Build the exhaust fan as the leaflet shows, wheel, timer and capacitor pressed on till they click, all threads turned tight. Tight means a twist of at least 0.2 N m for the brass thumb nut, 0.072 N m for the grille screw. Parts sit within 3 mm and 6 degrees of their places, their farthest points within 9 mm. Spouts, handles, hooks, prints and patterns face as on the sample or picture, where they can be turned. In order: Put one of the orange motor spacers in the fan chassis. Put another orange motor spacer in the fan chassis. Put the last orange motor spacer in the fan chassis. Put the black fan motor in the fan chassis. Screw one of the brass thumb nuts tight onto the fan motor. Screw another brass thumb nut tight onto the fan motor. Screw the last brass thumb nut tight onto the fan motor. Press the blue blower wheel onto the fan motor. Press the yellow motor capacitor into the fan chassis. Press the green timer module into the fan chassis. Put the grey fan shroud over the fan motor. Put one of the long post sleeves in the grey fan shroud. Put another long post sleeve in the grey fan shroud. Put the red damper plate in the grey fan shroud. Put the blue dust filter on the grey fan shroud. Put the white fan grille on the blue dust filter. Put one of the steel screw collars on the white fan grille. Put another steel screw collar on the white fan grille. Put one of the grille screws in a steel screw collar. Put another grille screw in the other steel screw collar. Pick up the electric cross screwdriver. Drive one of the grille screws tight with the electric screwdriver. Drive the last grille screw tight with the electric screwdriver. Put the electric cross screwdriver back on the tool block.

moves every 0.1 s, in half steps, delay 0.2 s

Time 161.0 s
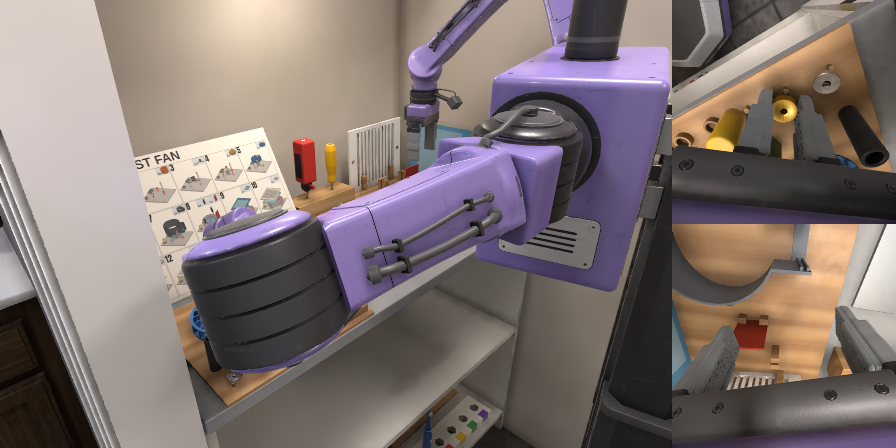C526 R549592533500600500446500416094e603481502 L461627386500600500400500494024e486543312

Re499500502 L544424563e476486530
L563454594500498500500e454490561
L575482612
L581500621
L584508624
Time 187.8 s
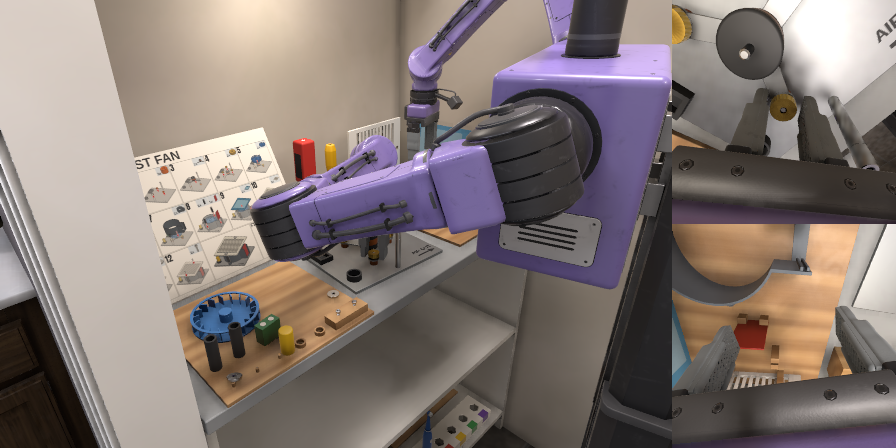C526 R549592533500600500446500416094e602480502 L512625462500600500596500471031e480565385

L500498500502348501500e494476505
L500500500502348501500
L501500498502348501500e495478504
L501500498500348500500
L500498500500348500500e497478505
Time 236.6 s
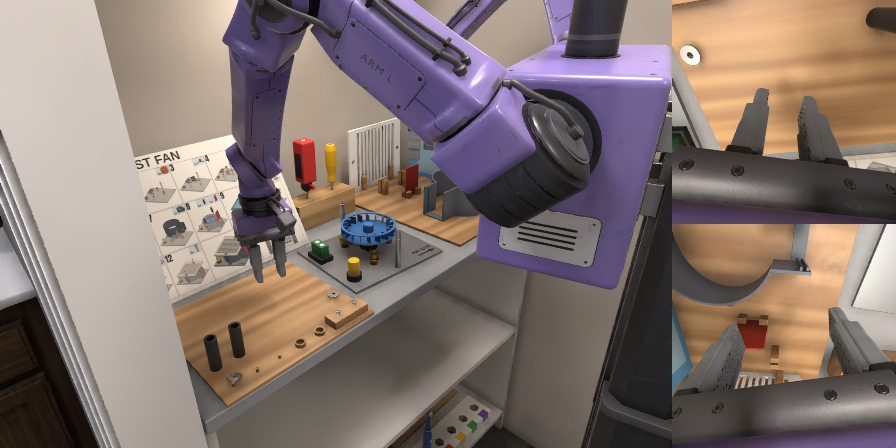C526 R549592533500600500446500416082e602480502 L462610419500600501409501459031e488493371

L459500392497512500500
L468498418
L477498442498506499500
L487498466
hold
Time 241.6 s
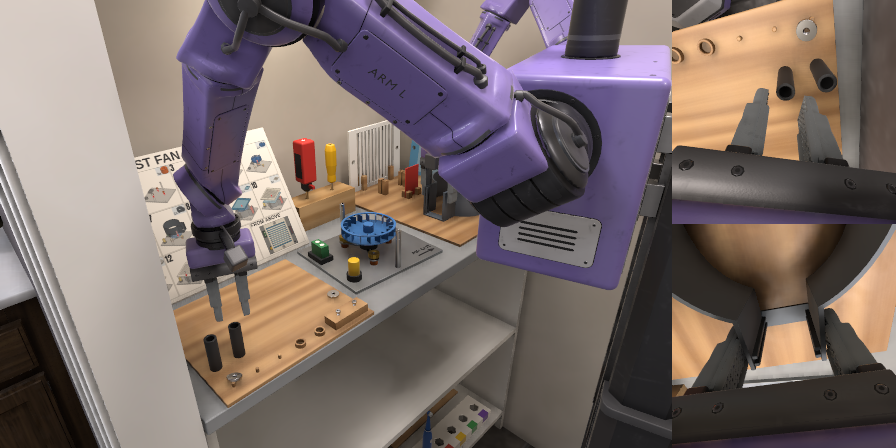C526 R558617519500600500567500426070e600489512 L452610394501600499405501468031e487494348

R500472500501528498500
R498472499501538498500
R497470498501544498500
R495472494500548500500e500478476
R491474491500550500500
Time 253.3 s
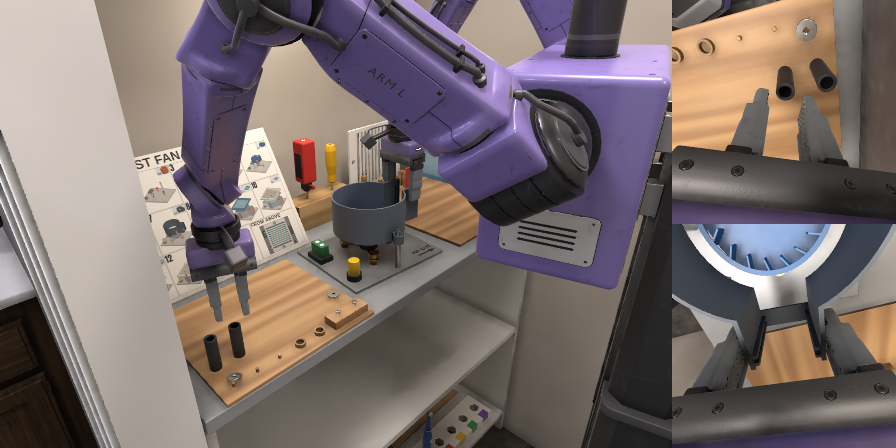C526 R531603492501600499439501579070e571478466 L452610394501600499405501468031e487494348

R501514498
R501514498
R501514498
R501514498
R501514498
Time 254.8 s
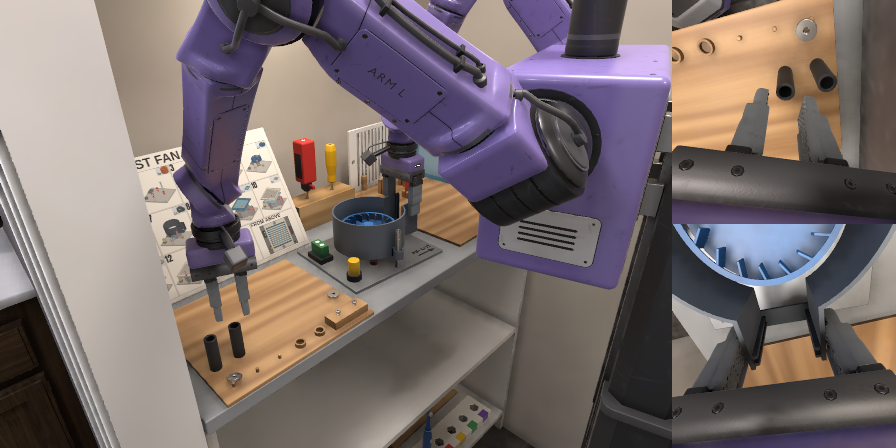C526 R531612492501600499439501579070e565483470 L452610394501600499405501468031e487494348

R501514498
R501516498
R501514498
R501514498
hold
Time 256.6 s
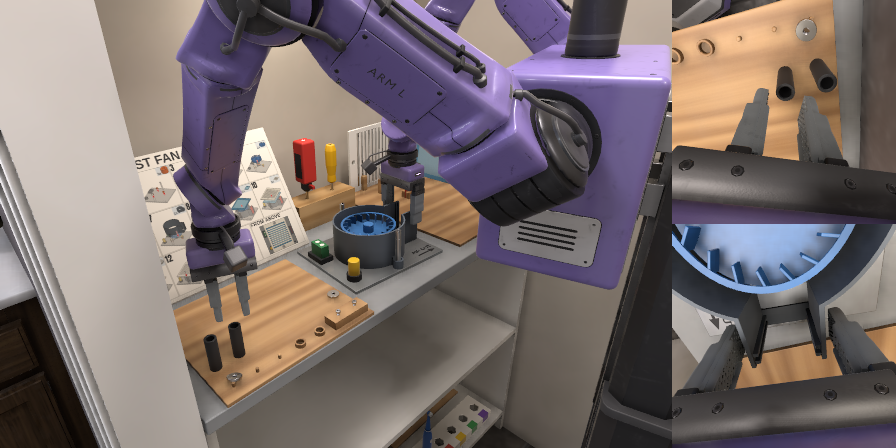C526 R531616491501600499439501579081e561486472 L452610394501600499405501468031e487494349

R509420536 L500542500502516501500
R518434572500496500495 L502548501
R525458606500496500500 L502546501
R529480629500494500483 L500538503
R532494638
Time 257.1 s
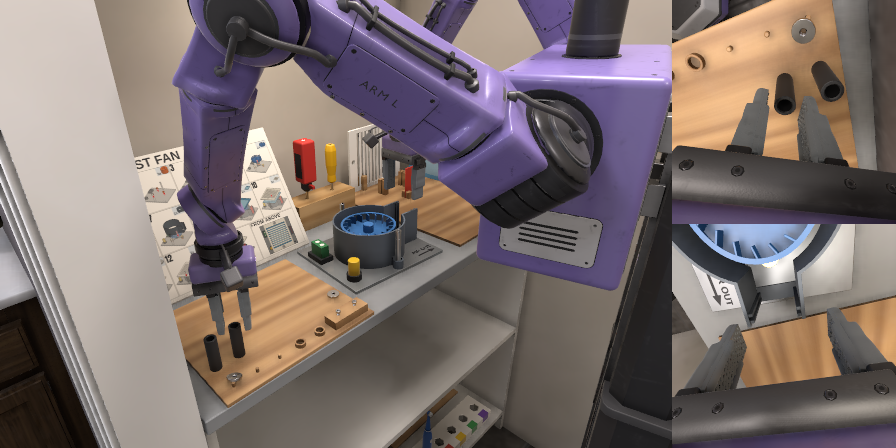C526 R532602498500600500437500578076e570479469 L452617394501600500402501478031e484498350

R533498639501496498486e517516586 L500512500
R535498640503496500500
R535500640503496500486 L501500498499500502469
R534500642502494501500
R533502639502494501488
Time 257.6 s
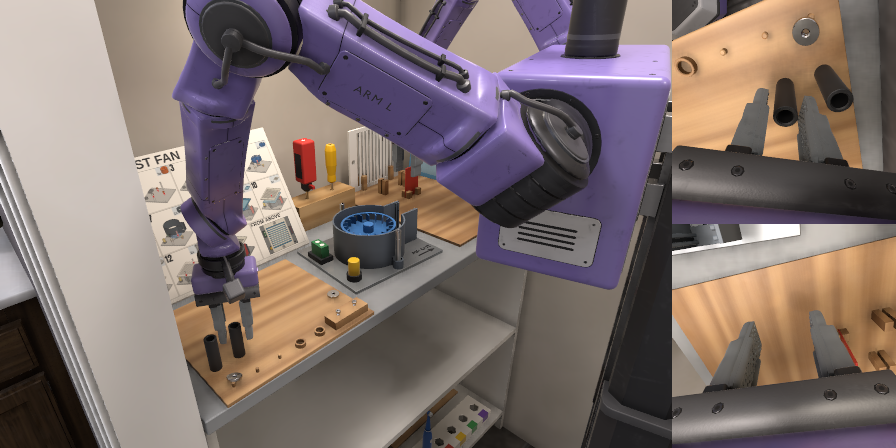C526 R538600524500600499435501576036e575480484 L452621394500600500402500478030e482500352

R532500628
R527500610503498500494 L500500500
R521498584503498500500
R514498559
R509500536
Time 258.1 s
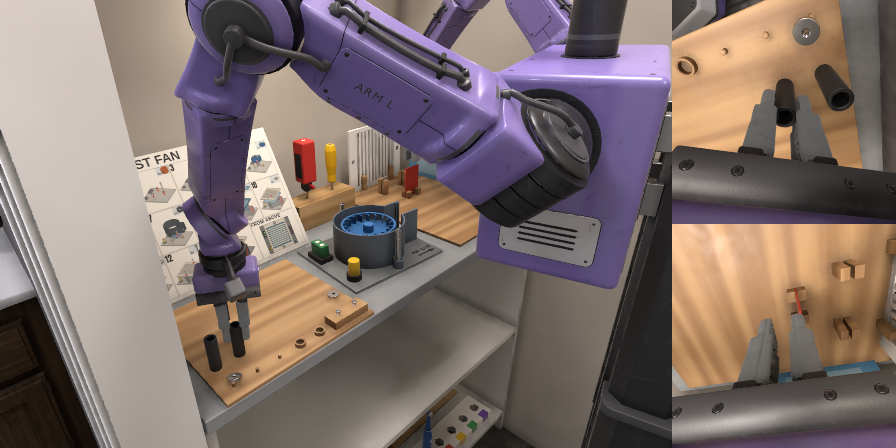C526 R545600550500600500433500574017e579486500 L452621394500600500402500478019e482500353

hold
hold
R500500500
hold
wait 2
L500484500
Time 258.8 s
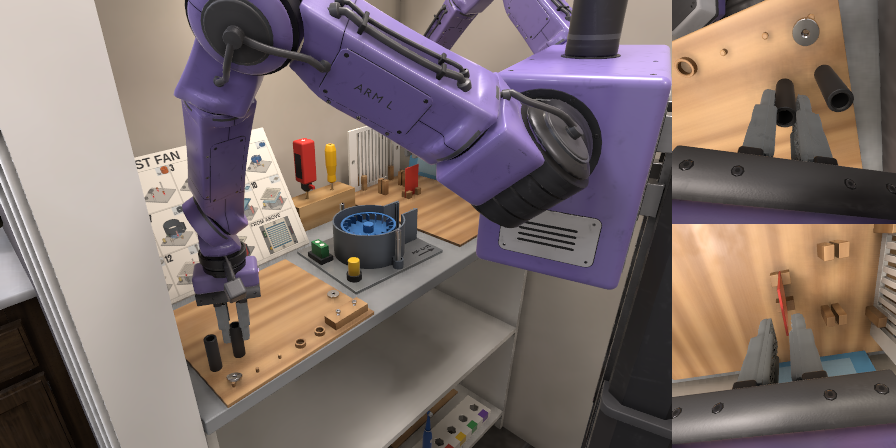C526 R546600556500600501432500574017e580489504 L452621394500600500402500478019e482500353

L502466504
L508448520500496500500
L519440543501492498500
L533446578501488498500e519470538
L546458609500486500500e517476566
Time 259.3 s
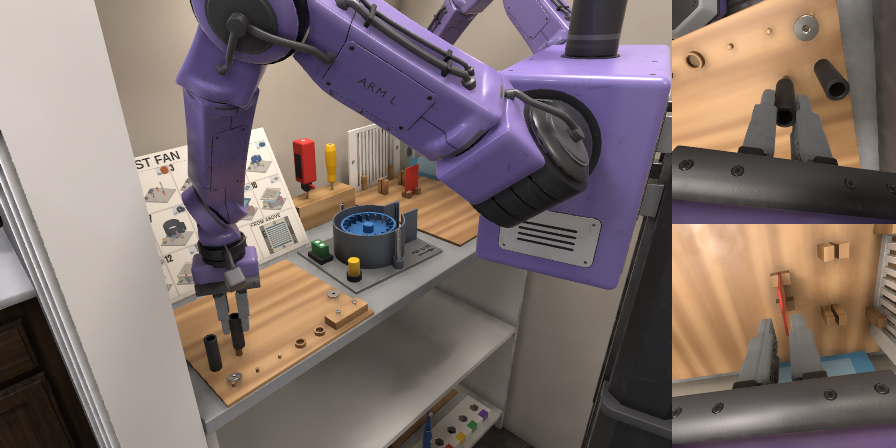C526 R546600556500600501432500574017e580489503 L452616396500600500403500477019e484498352

L553468629500486500500
L557474637500484500500
L559474638501484498500
L562474637501484498500
L561474639501486498500
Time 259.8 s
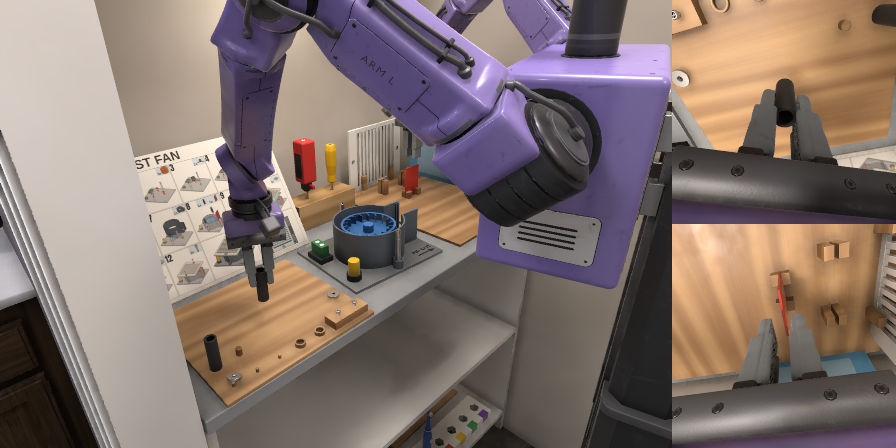C526 R546600556500600501432500574017e580489503 L461608418500600499405499468019e488493364

L559474638500486500500
L558476639500484500500e532514589
L560476641502484501500
L561476639503484500500
L559474638503486500500
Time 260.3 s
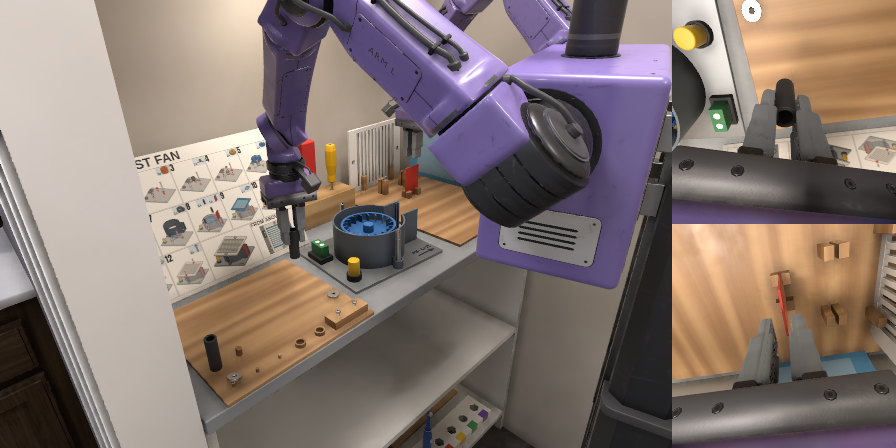C526 R546600556500600501432499574017e580489503 L473603445500600499409499458019e494493384

L560474636503486500500
L559474638503486500500
L561476639500484500500e538558581
L560476636500484500500e525574575
L554478627500486500500e518586564
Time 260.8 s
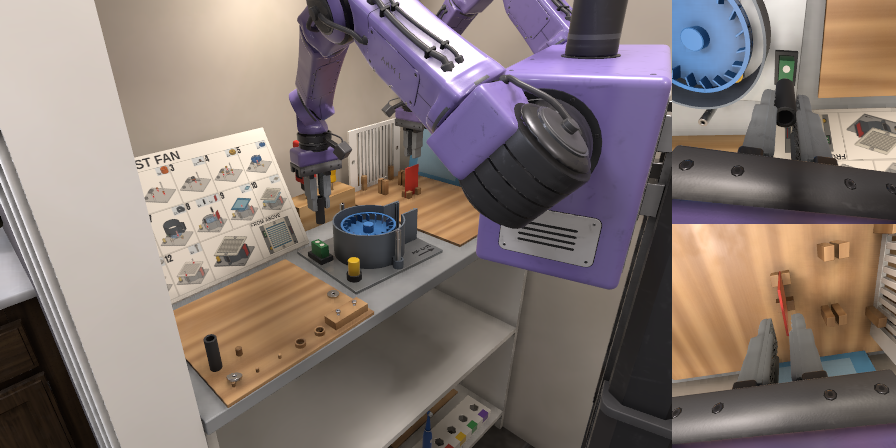C526 R546600556500600501432499574017e580489503 L485598473500600499414500449019e502499402

L546486609503488500500e515588558
L532500576503490500500e510576544
L518516547502492501500e503562527
L507518522502494501500
L501512508
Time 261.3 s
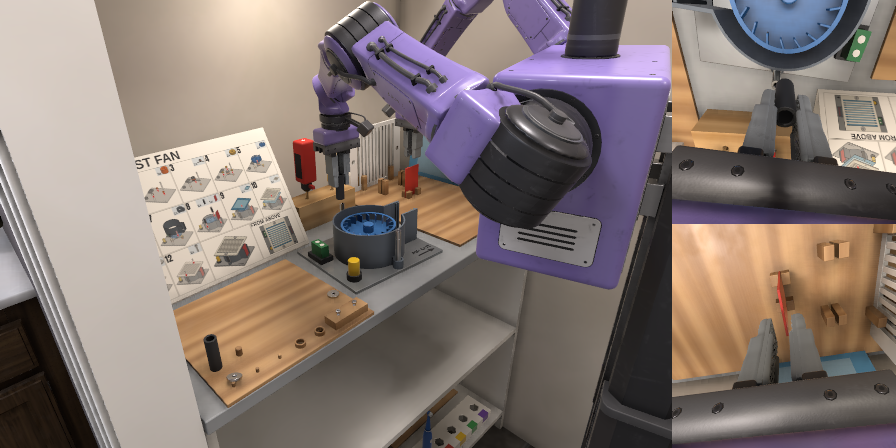C526 R546600556500600501432499574017e580489503 L495595495501600499419500441019e507515415

hold
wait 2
L501502498
L498508499
L498512499
L498514499e491514499
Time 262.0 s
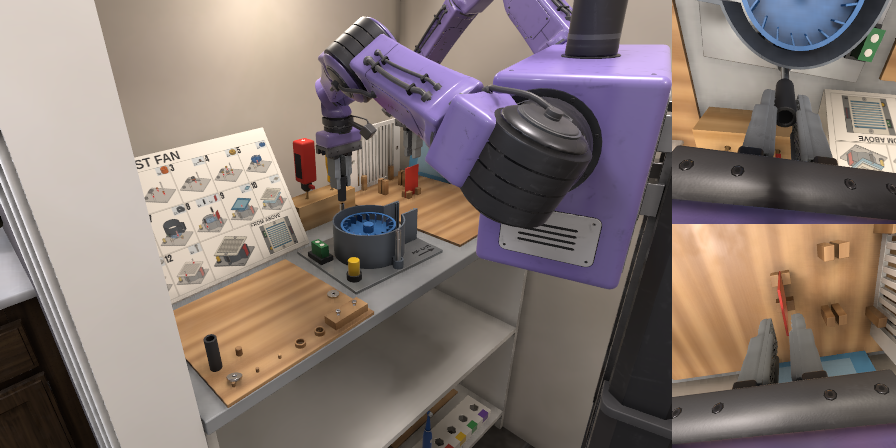C526 R546600556500600501432500574017e580489504 L495597497500600500420500440019e507519417

L501516498e490514497
L501516498e488516499
L500512500
hold
hold
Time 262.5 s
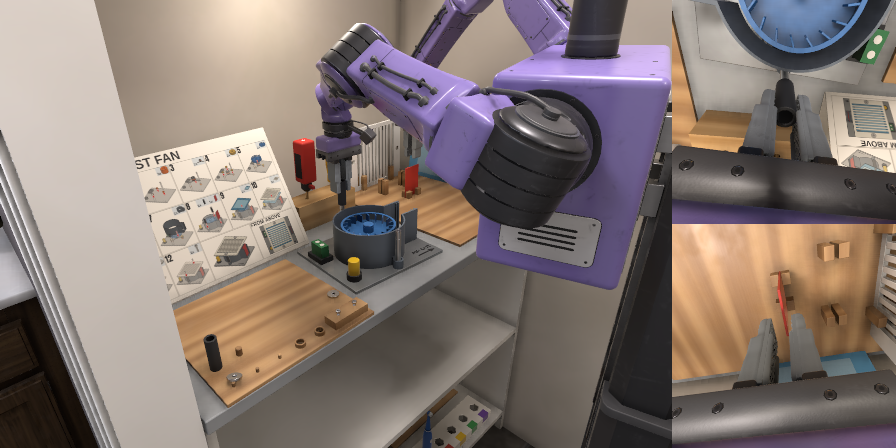C526 R546600556500600501432500574017e580489503 L495600496500600500420500440019e505521417

hold
L500502500
L500514500e494512498
L498530499e488526499
L498548499
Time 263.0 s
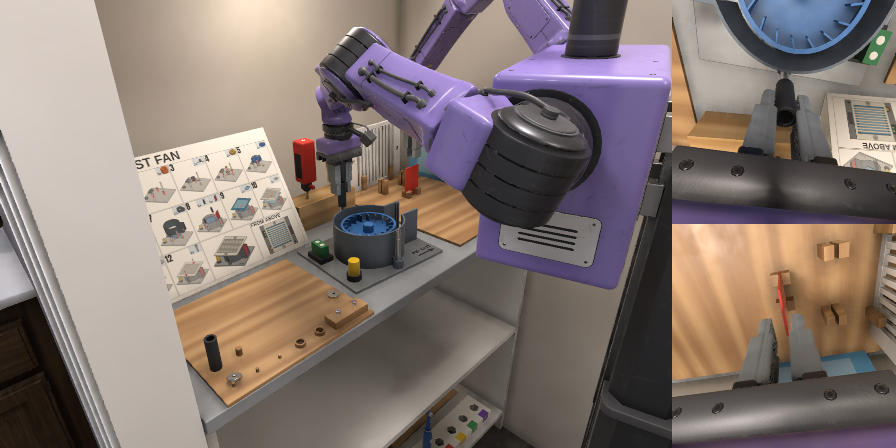C526 R546600556500600501432500574017e580489503 L495601497500600500420500440019e505522417

L501560498
L501562498
L503556500
L500544500
L500532500
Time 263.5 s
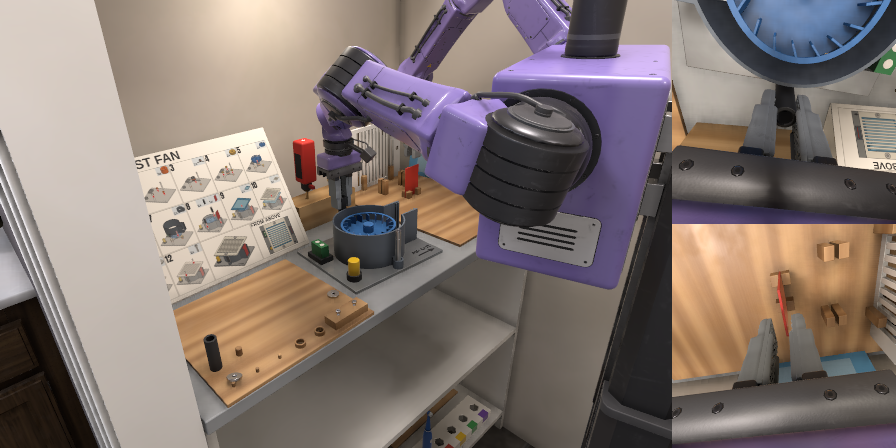C526 R546600556500600501432500574017e580489503 L495611496500600499420500440019e504528418

L500520500
hold
hold
hold
L500500500500500500510
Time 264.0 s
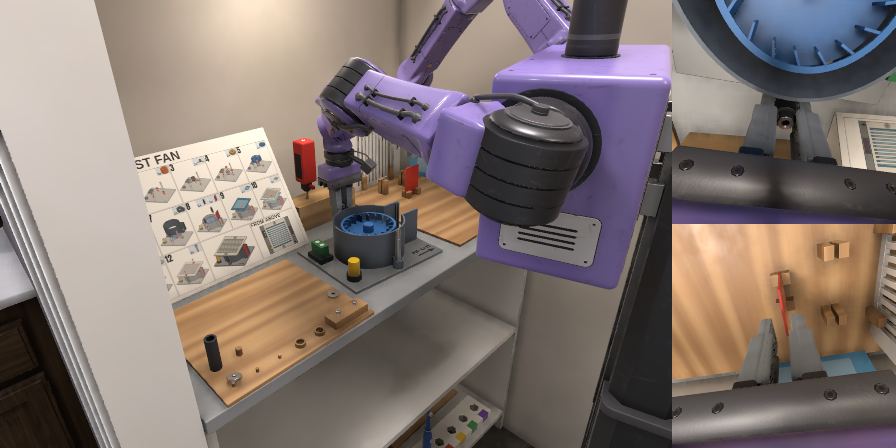C526 R546600556500600501432499574017e580489503 L495616496500600500420500440019e505532418

hold
hold
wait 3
L501490498
L500476500
L500456500
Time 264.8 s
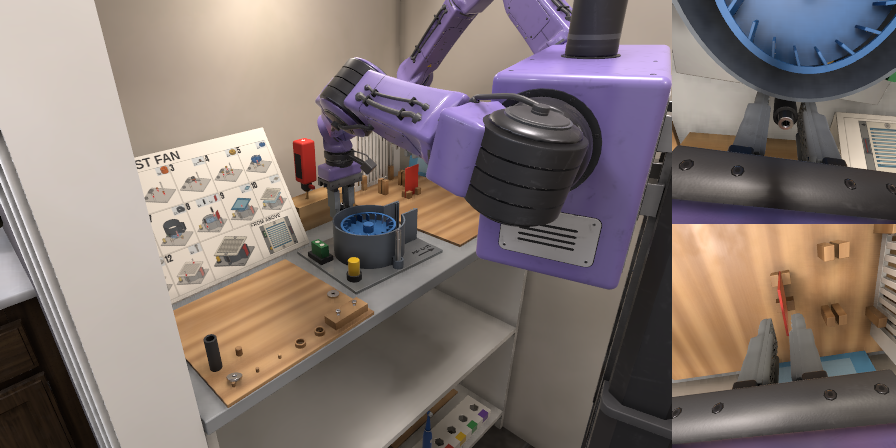C526 R546600556500600501432500574017e580489503 L495616496500600500420500440029e505532419

L500442500
L501434498
L500434497500500500503
L501444498
L500458500e494484491
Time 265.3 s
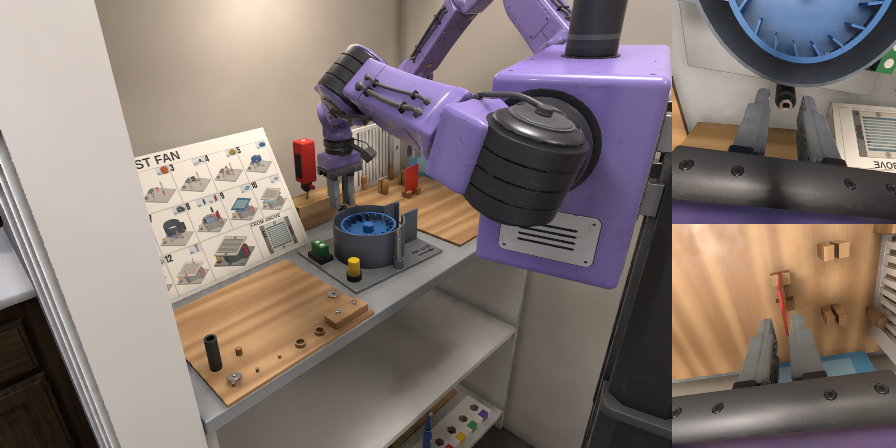C526 R546600556500600501432500574017e580489504 L495608497500600500420500440029e504527417

L500474500e496492495
hold
hold
hold
hold
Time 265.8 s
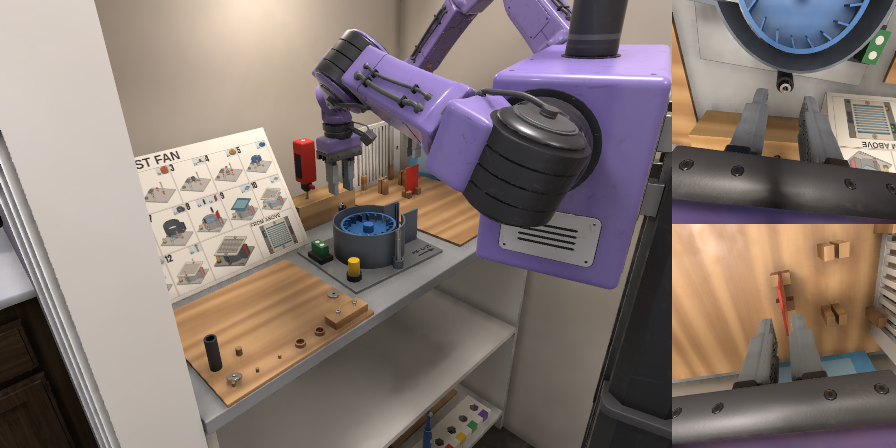C526 R546600556500600501432500574017e580489504 L495600496500600500420500440032e504523416

L497500498
L479502488499502502500
L446506466498504506500e481482482
L402510435496508512500e468464465
L359512395493510517500e458444445
L323510349490510517500e450428425
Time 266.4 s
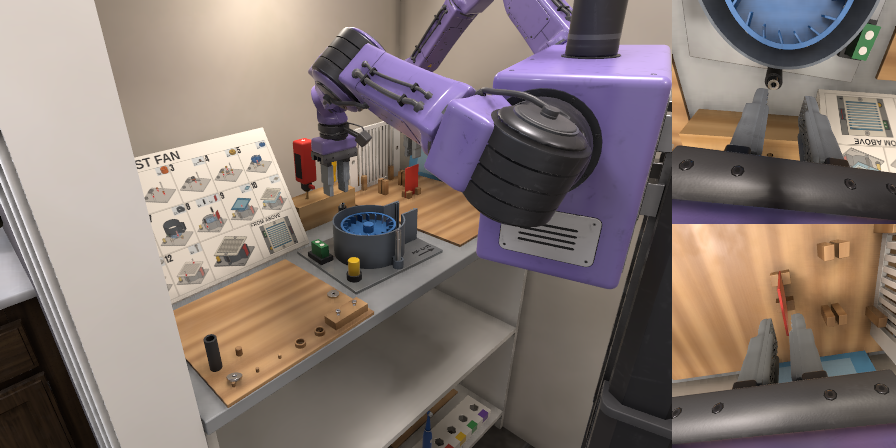C526 R546600556500600501432500574017e580489504 L491601494498600499419498441032e503522415

L300508299487508515500e448416404
L297506250487504511500e451408382
L315506211490498503500e459406365
L353508186495492497500e470410353
L401512184500488490500e481420347
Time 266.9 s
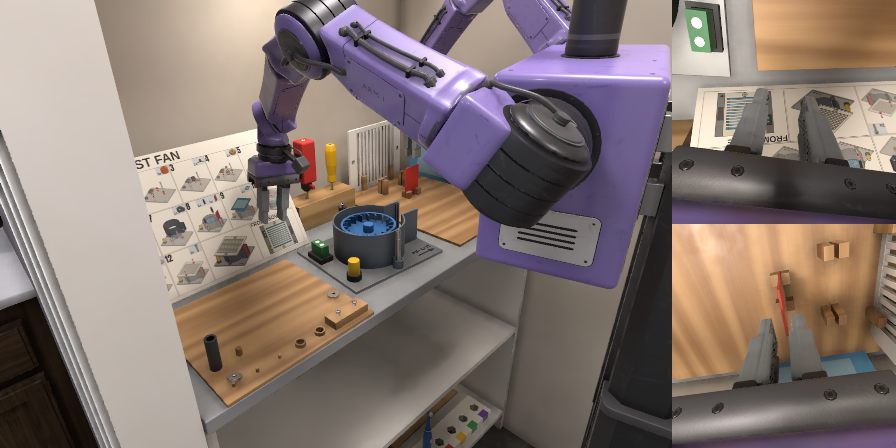C526 R546600556500600500432500574017e580489504 L455603460488599493417486446032e493508400

L454520202504486488500e493434351
L500528242509484487500e501450364
L531532291512486486500e507464383
L543530346512488486500e509476408
L539522400509492491500
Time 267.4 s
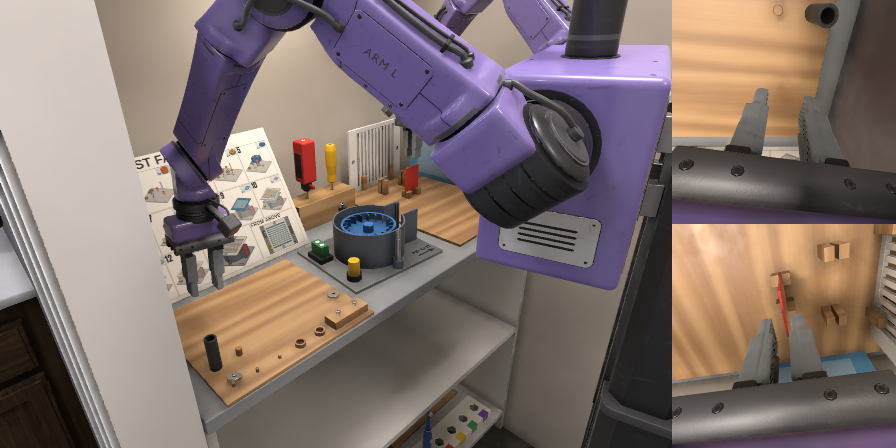C526 R546600556500600501432500574017e580489504 L439606402495600495421493439032e489493370

L525514447505494493500
L513506478
hold
hold
hold
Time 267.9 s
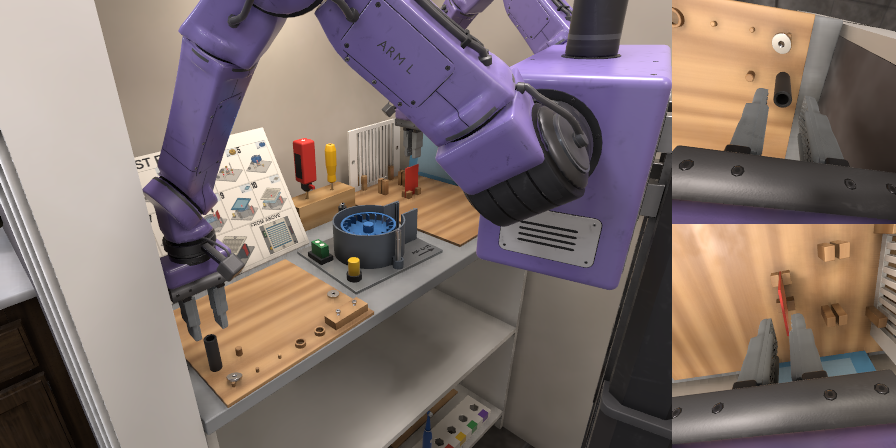C526 R546600556500600501432500574017e580489504 L445610385500600500424500435032e490490357

L500514500
L502528501
L502546501
L502554501
L500552500
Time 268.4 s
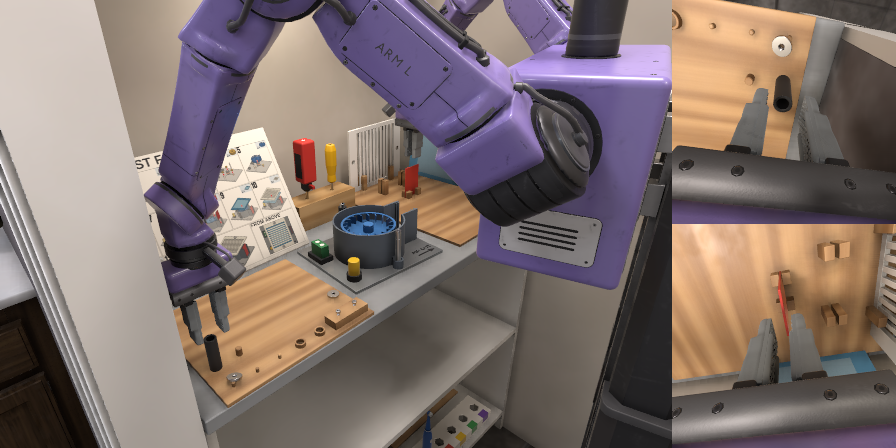C526 R546600556500600501432499574017e580489503 L445613385500600500424500435032e489491357

L500542500
L500526500
hold
hold
L500500500500500500468
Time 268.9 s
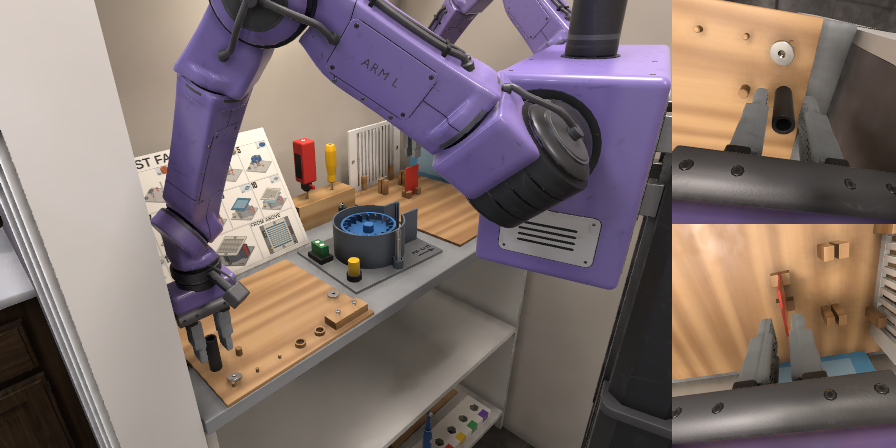C526 R546600556500600501432500574017e580489503 L445621385500600500424500435032e485496360

hold
hold
hold
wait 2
L500484500
L503468502
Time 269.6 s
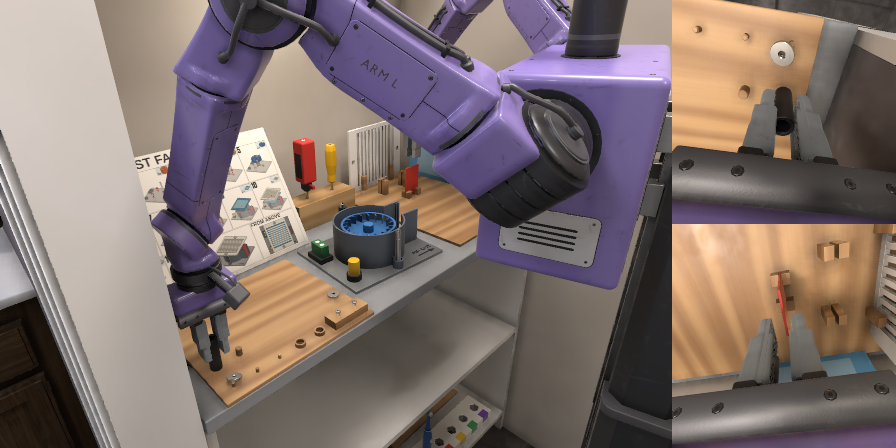C526 R546600556500600501432500574017e580489503 L445621385500600500424500435019e484496361

L515448513500502500500
L534440529
L561446553
L584458575500502500500
L599468588
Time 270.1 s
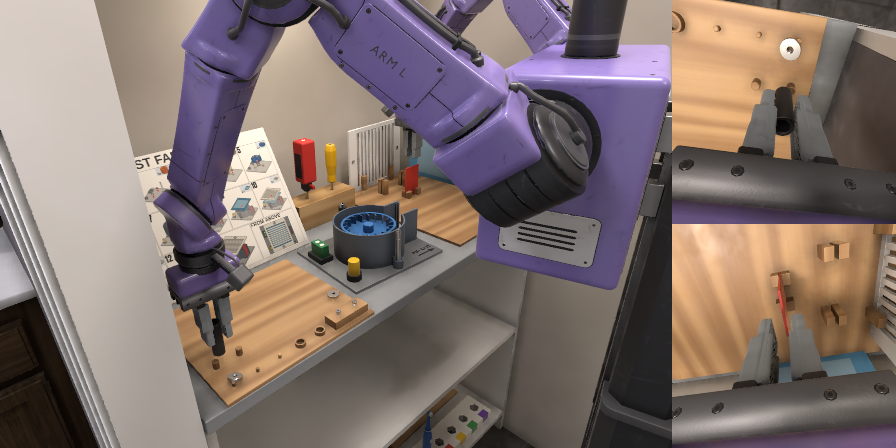C526 R546600556500600501432500574017e580489504 L448614387500600500423500436019e488492360

L606472595
L608474597500502500500
L611474596
L611476596
L611476596501502498500
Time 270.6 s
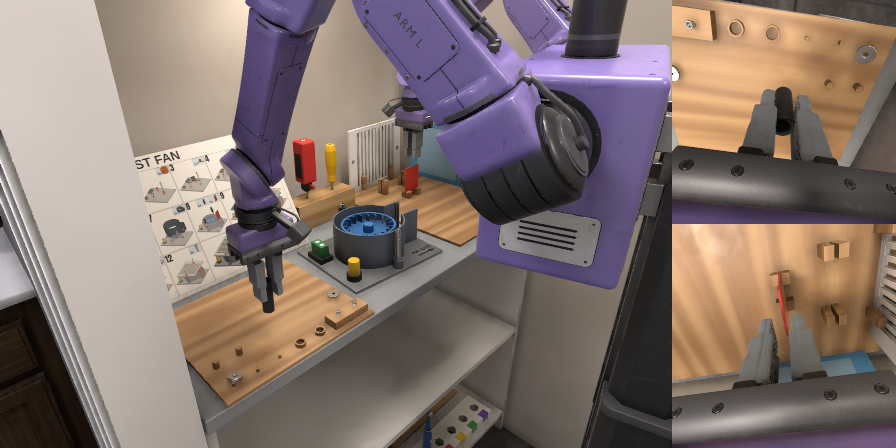C526 R546600556500600501432500574017e580489503 L467607405499600500423499437019e500483371

L611476596
L610474598
L610474598501502498500e559490542
L611474599
L611474599501502498500
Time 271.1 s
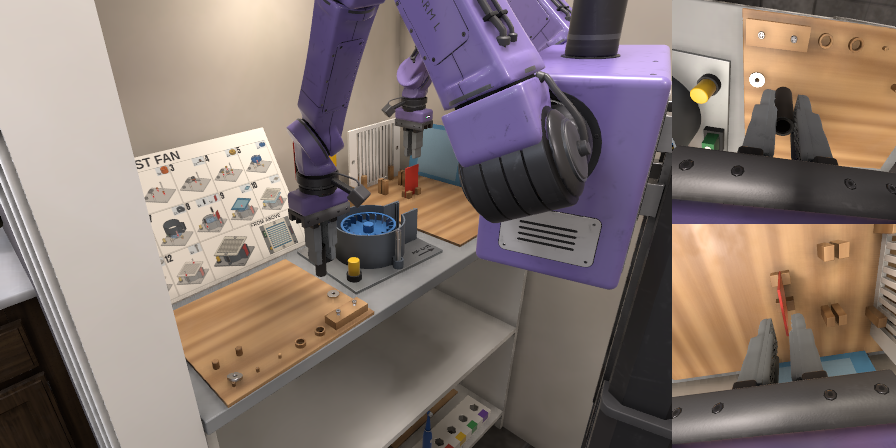C526 R546600556500600501432500574017e580489503 L489602424499600500422499437019e513478383

L611474599e540502533
L611474599501504498500e519508528
L609474599e500514524
L600478591e490520527
L586484579e486522530
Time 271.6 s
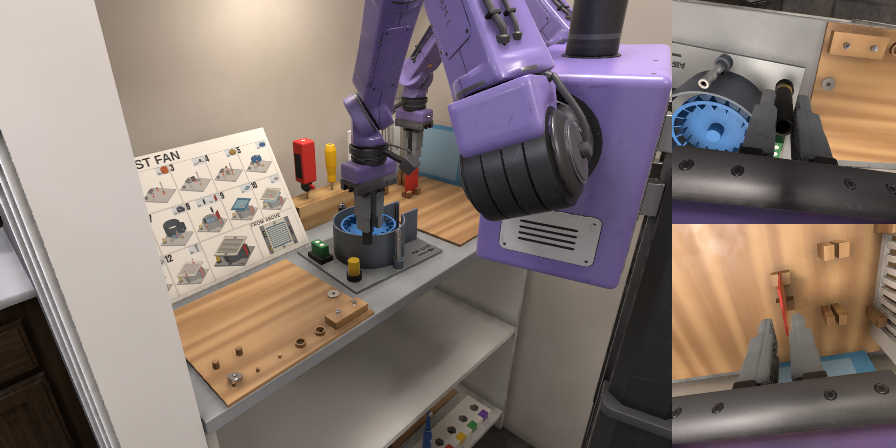C526 R546600556500600501432499574017e580489503 L511597443499600499421499439019e524478390

L561500556e485524528
L537514534e486522527
L517518517501502498500
hold
hold
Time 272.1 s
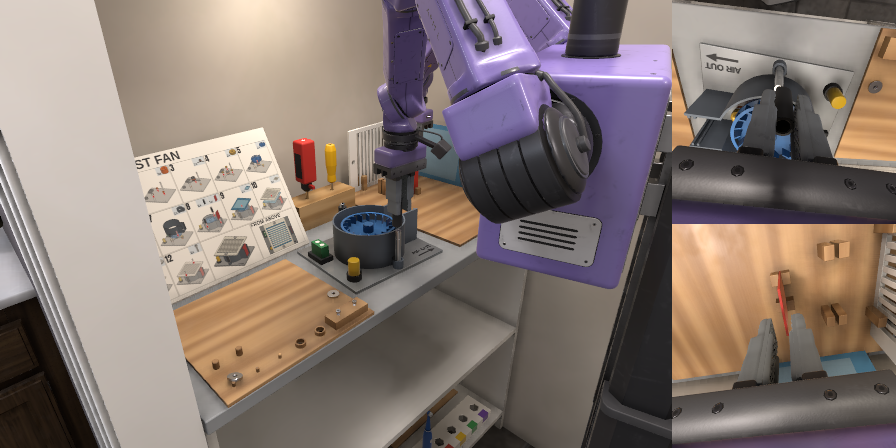C526 R546600556500600501432500574017e580489504 L525596456500600499421499439019e522482396

hold
hold
L500502500
L500506500
L500510500e494506505
L500514500e491510506
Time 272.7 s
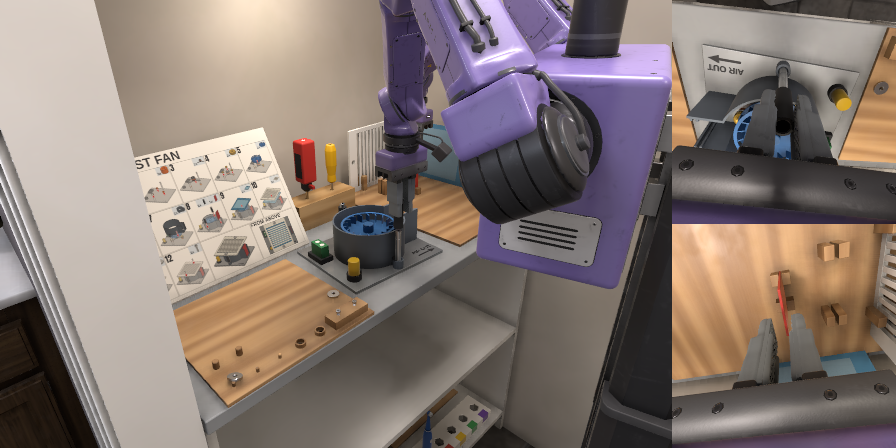C526 R546600556500600501432500574017e580489504 L526597456500600500420500440019e521483397

L500514500e488510506
L500516500e488510506
L500512500e489508505
hold
hold
